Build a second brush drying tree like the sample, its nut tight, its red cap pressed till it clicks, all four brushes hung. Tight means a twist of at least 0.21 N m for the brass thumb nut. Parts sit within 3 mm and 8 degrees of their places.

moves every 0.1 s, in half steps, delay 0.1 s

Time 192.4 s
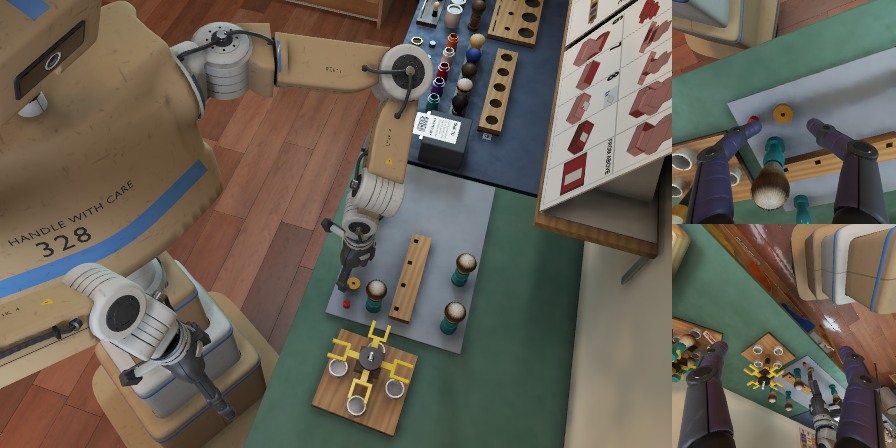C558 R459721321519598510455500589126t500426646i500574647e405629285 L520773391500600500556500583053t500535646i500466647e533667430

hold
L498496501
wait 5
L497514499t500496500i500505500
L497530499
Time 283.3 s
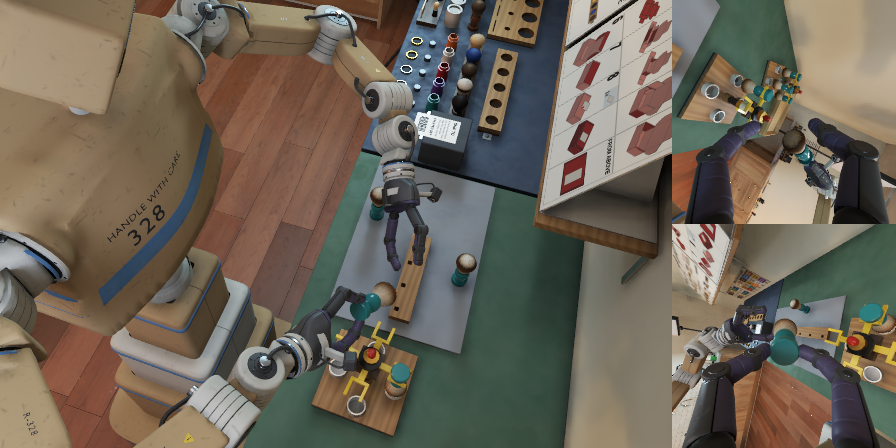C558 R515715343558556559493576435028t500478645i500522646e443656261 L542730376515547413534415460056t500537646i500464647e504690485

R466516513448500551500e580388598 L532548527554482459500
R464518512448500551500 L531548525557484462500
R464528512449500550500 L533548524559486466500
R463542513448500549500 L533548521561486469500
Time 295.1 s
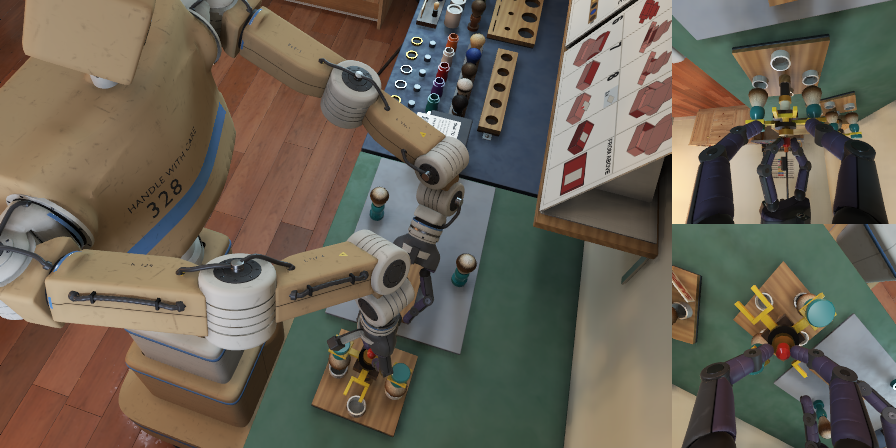C558 R525748338500600500462500593022t500477644i500515642e476659322 L535751358467567434590501456050t500533646i500467647e511681430

Ri500516505 L485518481
Ri500518506 L489516483
Ri500521506 L490514485
Ri500523507 L492506491
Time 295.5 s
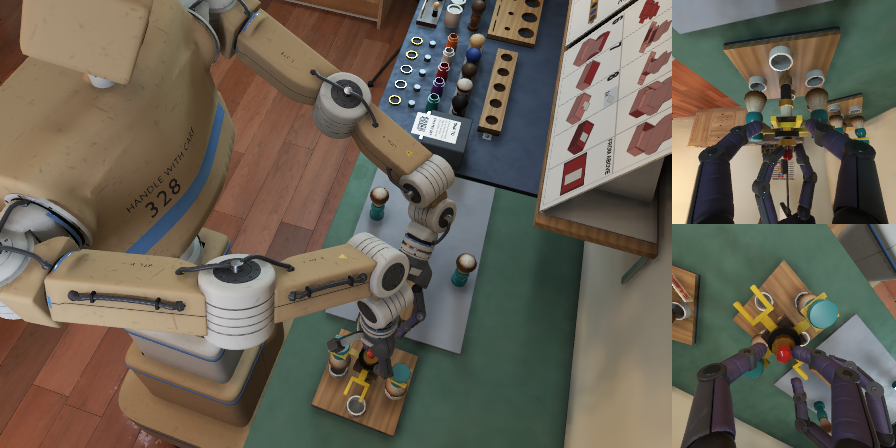C558 R525748337500600501462499593029t500472646i500517642e476659322 L532756354467567434590501456050t500533646i500467647e508684427

Ri500525507
Ri500527507
Ri500529507
Ri500531507
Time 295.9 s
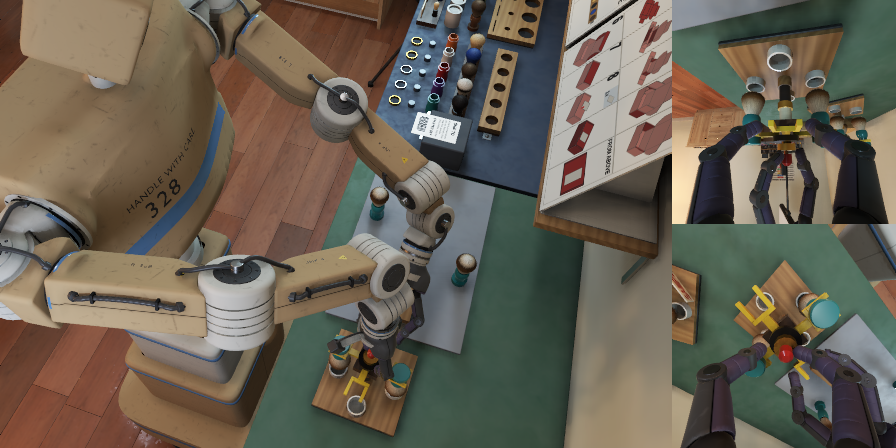C558 R525748337500600501462500593031t500472646i500519643e476659322 L532756353467567434590501456050t500533646i500467647e507684426

Ri500533507
Ri500535506 L496496508
Ri500535506
Ri500536505
Ri500532505
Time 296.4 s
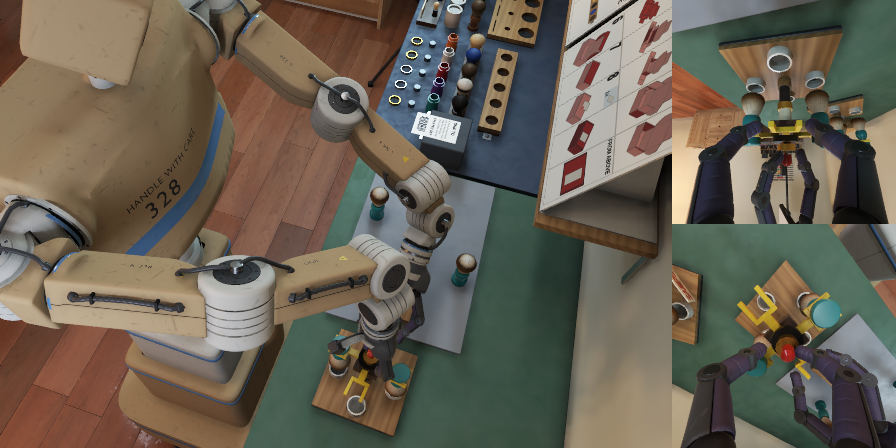C558 R525749337500600501462499593048t500472646i500536649e476660322 L532757353467567433590500456050t500533646i500467647e508684427

Ri500490498
Ri500478498
Ri500479497
Ri500489498
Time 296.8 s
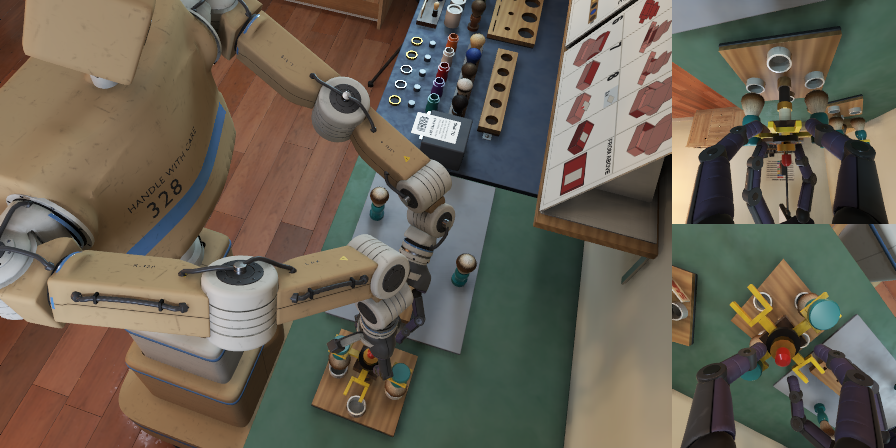C558 R525750338500600500462500593048t500472646i500535648e476660322 L532756353467567433590500456050t500533646i500467647e508684427

hold
hold
hold
hold
L492494506
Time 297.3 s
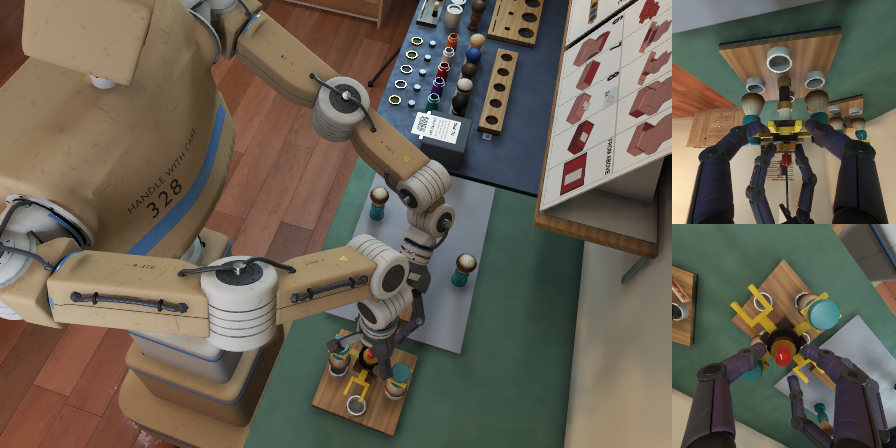C558 R525750338500600500462500593041t500471646i500529646e476660322 L532756353467567433590500456050t500533646i500467647e508684427

R494498502 L491494504
hold
hold
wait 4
R494496499t500505500i500495500 L495496503t500495500i500505500
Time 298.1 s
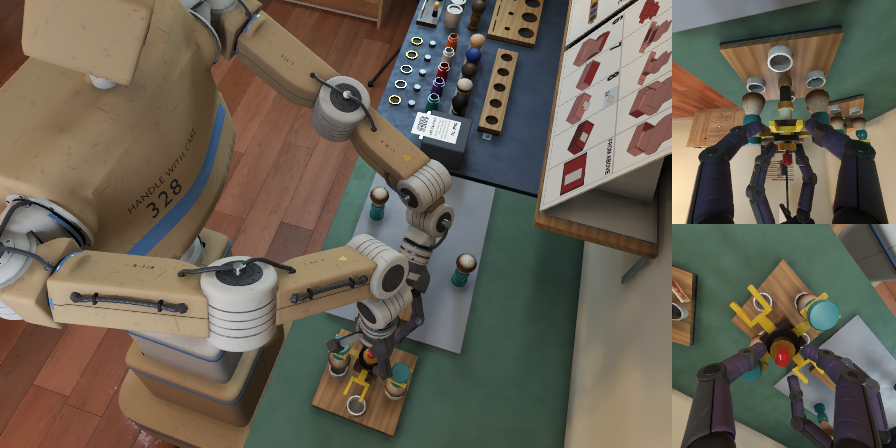C558 R525750338500600500462500593041t500471646i500529646e476660322 L532756353467567433590500456050t500533646i500467647e508684427

R493496497
Rt500505500i500495500 L495496503t500495500i500505500
Rt500505500i500495500 Lt500495500i500505500
Rt500505500i500495500 Lt500495500i500505500
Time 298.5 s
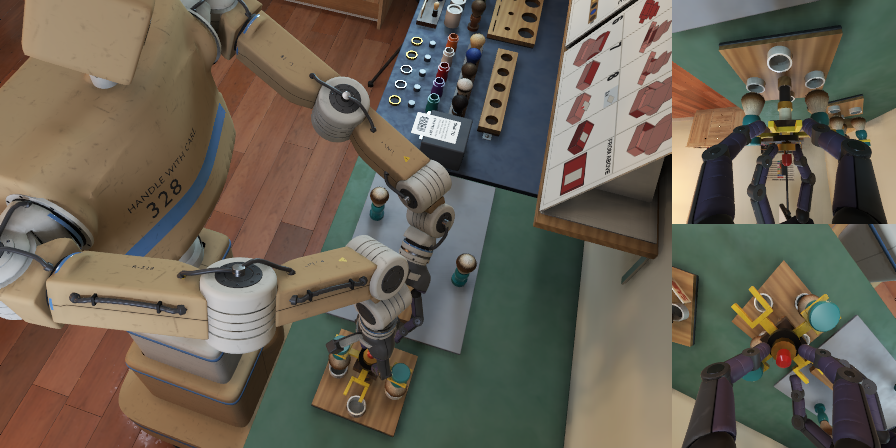C558 R524750337500600500462500593030t500477646i500524646e476659321 L532756353467567434590500456040t500528646i500472647e508684427

Rt500505500i500495500 Lt500495500i500505500
Rt500499500i500495500 Lt500500499i500505500
R496498501500484500500t500507498i500491497 Lt500497499i500503499
R496498501500466500500t500515494i500480492 Lt500488496i500515495
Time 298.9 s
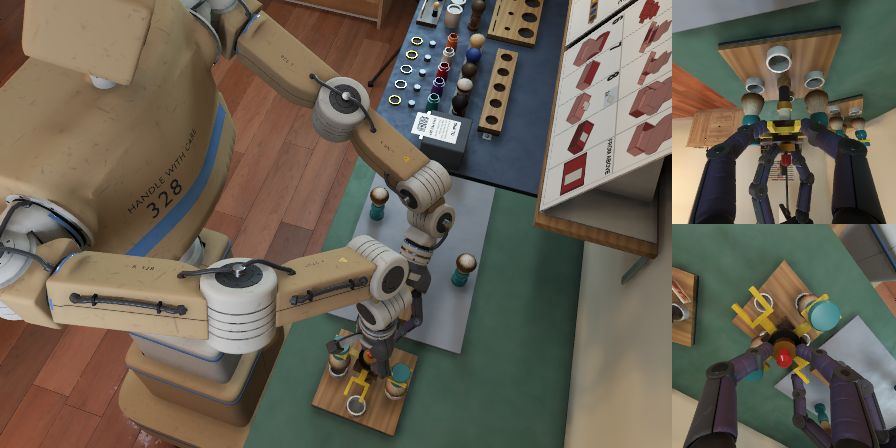C558 R525750337500600500461500592025t500478647i500520647e476659321 L532756353467567433590500456034t500526646i500476647e508684427

R496498501500452500500t500523490i500470485 Lt500479493i500525490
R496498501500442500500 Lt500476491i500531486
R496496501499436498500t500522490i500470485
R494496502499436498500 Li500532486
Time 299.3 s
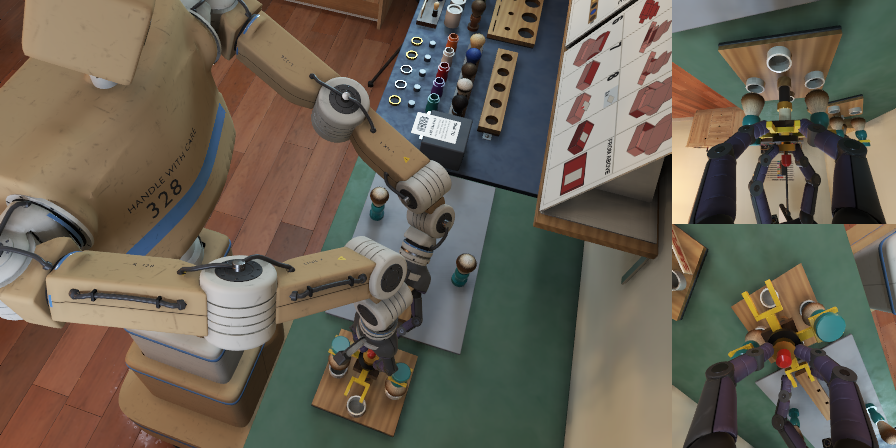C558 R525750337500600500429500570022t500481646i500519646e476657322 L532757353467567433590501456030t500523646i500477646e508684427

R494496502500436500500
R496496501500436500500e502504506
R494496502500436500500
R494496502500438500500e502506506
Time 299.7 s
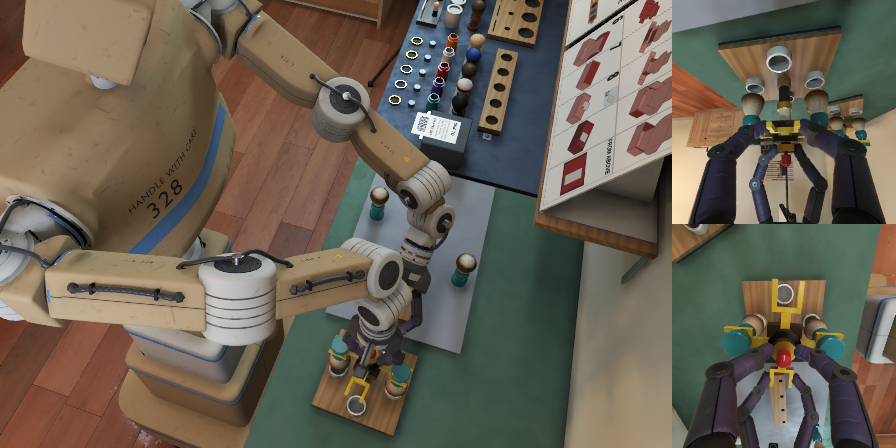C558 R525750337500600500404500529022t500481646i500519646e476656322 L532757353467567433590501456030t500523646i500477646e508684427

R494496502500436500500
R494496502500436500500e499502510
R494496502500436500500e499506510
R494496502500438500500e502512506
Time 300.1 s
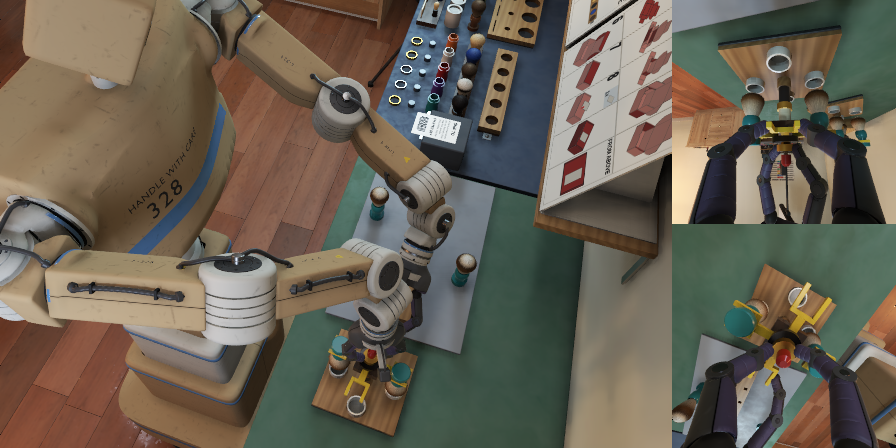C558 R525750337500600500402500481022t500481646i500519646e476656322 L532757353467567433590501456030t500523646i500477646e508684427

R492496503500438500500
R492496503500438500500e502506506
R492496503500444500500e500508507
R492496503500458500500e502506506
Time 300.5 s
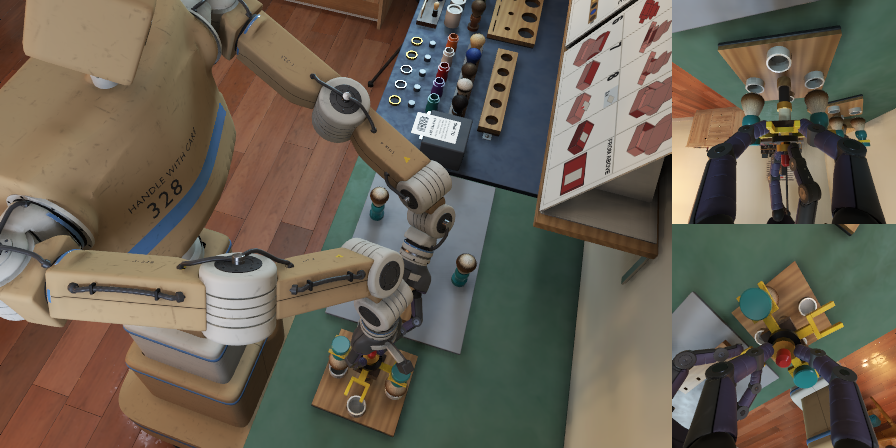C558 R525750337500600501421500439022t500481646i500519646e476656322 L532757353467567433590501456030t500523646i500477646e508684427

R491496501500474500500
hold
hold
R494496502
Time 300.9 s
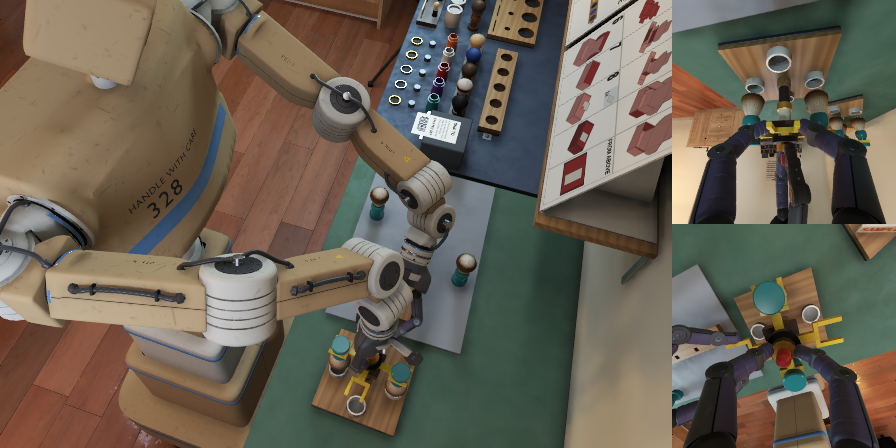C558 R525750337500600501432501427022t500481646i500519646e476656322 L532757353467567433590501456030t500523646i500477646e508684427

hold
hold
hold
L491498504500494500500
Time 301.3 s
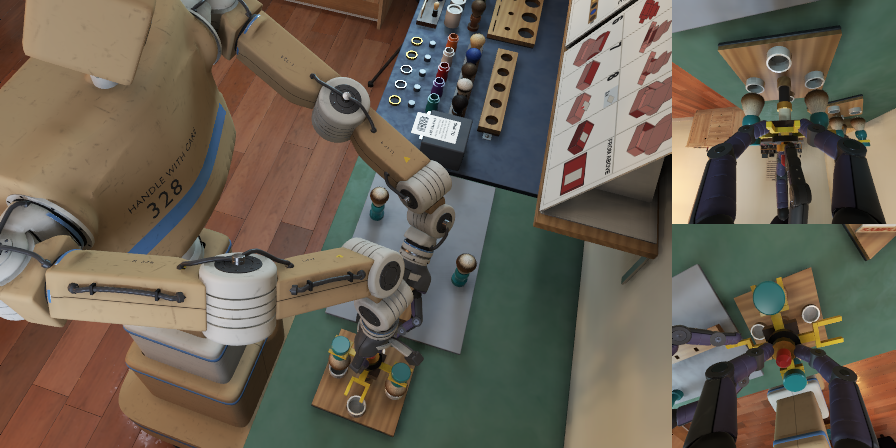C558 R525750337500600501432500427022t500481646i500519646e476656322 L532757353467567433590501456030t500523646i500477646e508684427

L484498505500490500500e513508527
L478498507500490500500e520520549
R496496501500500500500 L493494504500500500500e497500495
Le485486467
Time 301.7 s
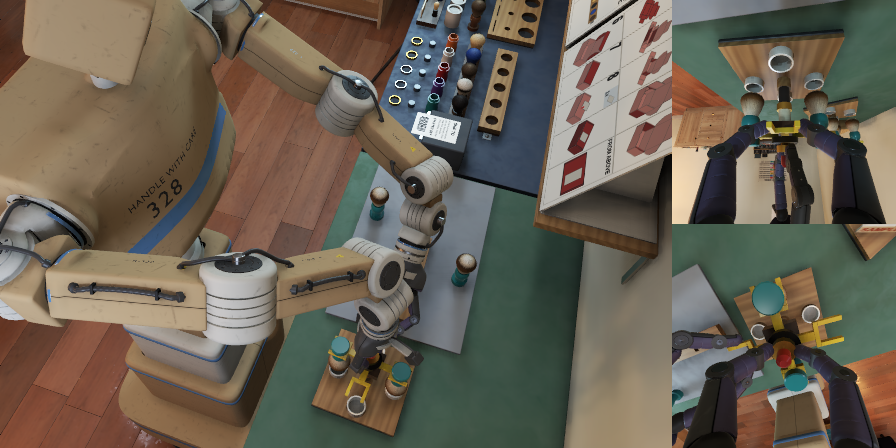C558 R525750337500600500432500426021t500481646i500519646e476656322 L531757353470566432592501460030t500523646i500477646e510686431

hold
hold
hold
hold
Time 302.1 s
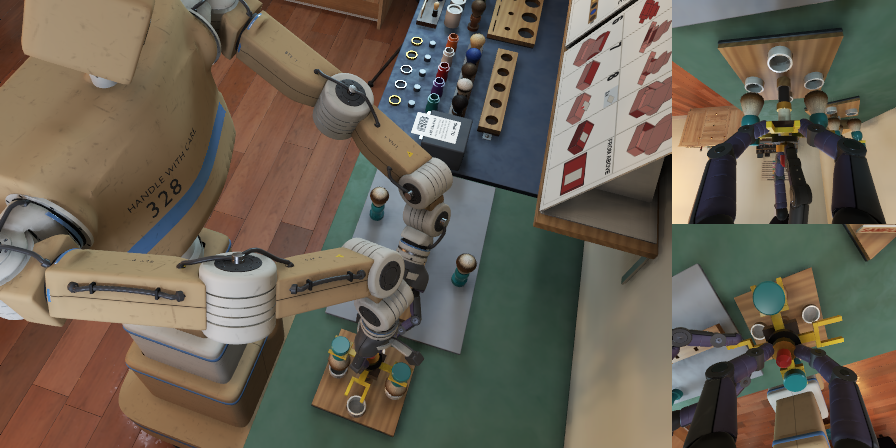C558 R525750337500600501432500426021t500481646i500519646e476656322 L532757353469567432591501459030t500523646i500477646e509685429

R496496501500482500500
R496496501500464500500e501506509
R496496501500452500500
R496496501500444500500e503506505
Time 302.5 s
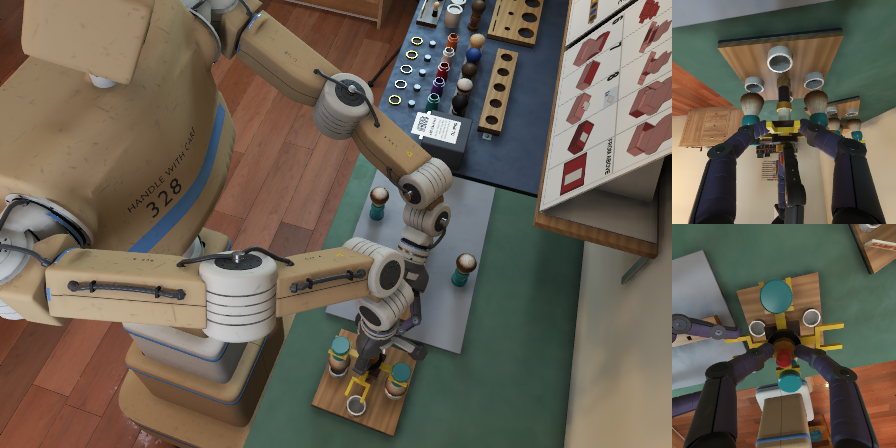C558 R525750337500600501451500413021t500481646i500519646e476656323 L532757353469567432591501459030t500523646i500477646e509685429

R496496501500440500500
R496496501500440500500e503508505
R496496501499438498500
R496496501500440500500e503506505
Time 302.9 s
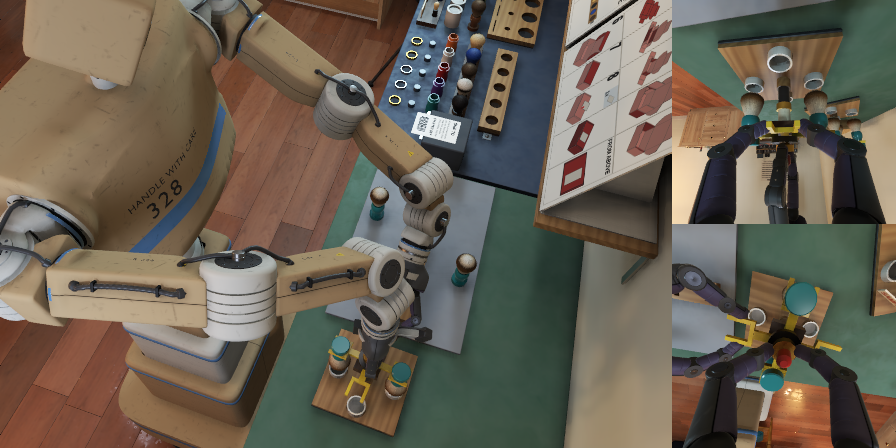C558 R525750338500600500495500400021t500481646i500519646e476656323 L532757353469567432591501459030t500523646i500477646e509685429

R496496501500440500500 Le494498494
R496496501500440500500
R496496501500448500500
R496496501500462500500
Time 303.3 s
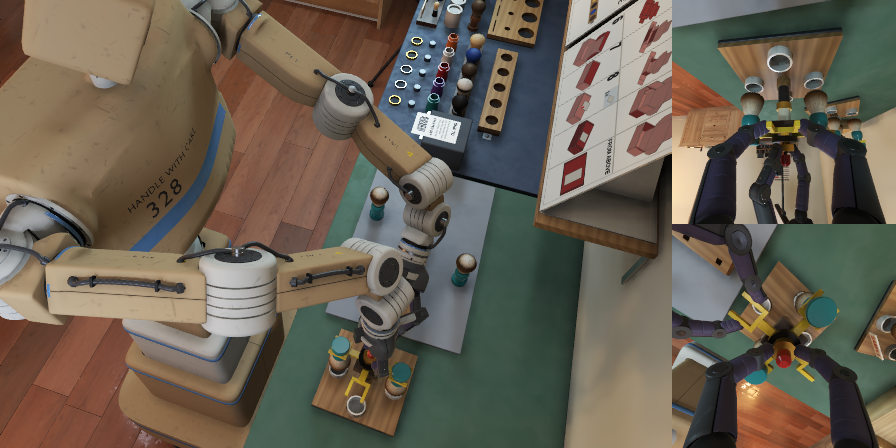C558 R525750338499600500537501407021t500481646i500519646e476654324 L532757353469567432591501459030t500523646i500477646e509685429

R496496501500480500500
hold
hold
hold
L491498504500498500500
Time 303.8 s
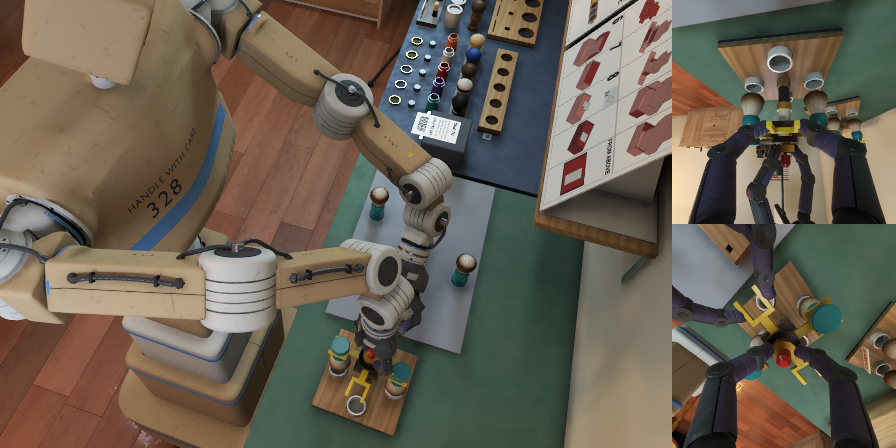C558 R525750338499600500545501411021t500481646i500519646e476654324 L532757353469567432591501459030t500523646i500477646e509685429

L489496505500494500500e512510526
L487496506500494500500e515514538
L489496505500494500500
L489496505500494500500
